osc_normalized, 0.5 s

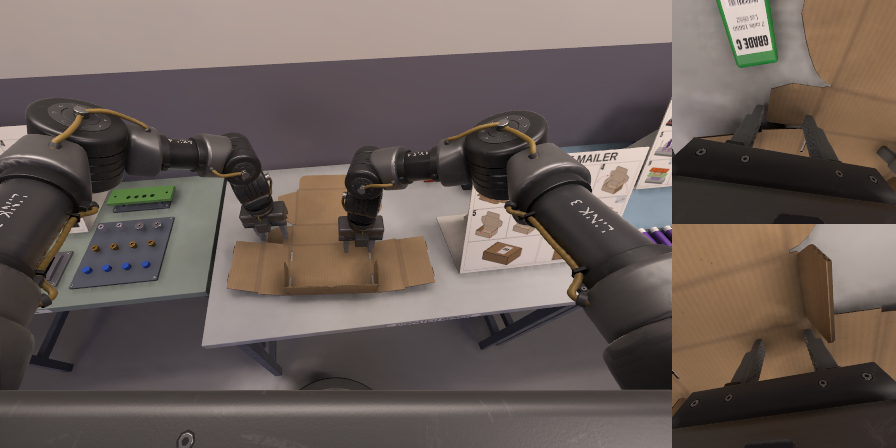R 521 -62 15, 0 0 -100, 2 -100 0, 55. L 557 176 25, 0 -8 -100, 3 -100 8, 55. Base. Head 0 54. Camera 120 0 689, 58 0 -81, 0 -100 0

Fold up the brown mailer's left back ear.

[0.000, 0.000, 0.000, 0.000, 0.000, 0.000, 0.01, -0.005, 0.010, -0.009, 0.000, 0.000, 0.000, 0.00, 0.000, 0.000, 0.000, 0.000, 0.000]
